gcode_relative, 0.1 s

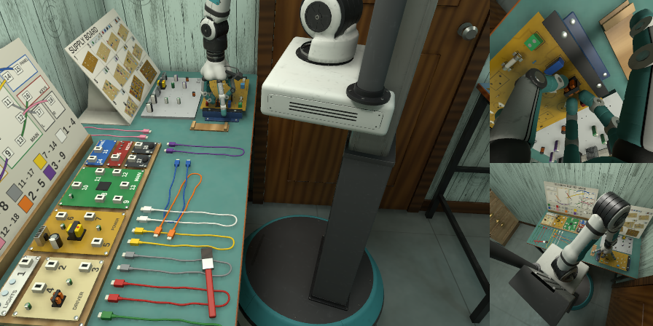R 420 -139 836, 0 -1 -100, 96 26 -1, 24, tips 0 -21 146, 101 -33 138, 11 16 146, -11 17 146, -105 -34 136. Base. Camera -31 914 1461, 24 -74 -62, -95 -32 1

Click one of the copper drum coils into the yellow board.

G91 G1 X0.3 Y0.1 Z6.4 A0.0 B0.0 C0.0 S26.5
M100 (thumb) 0.0 -0.9 0.9
M100 (index) 1.2 -0.6 -1.1
M100 (middle) 0.9 0.3 0.6
M100 (little) -1.4 -0.8 -1.9
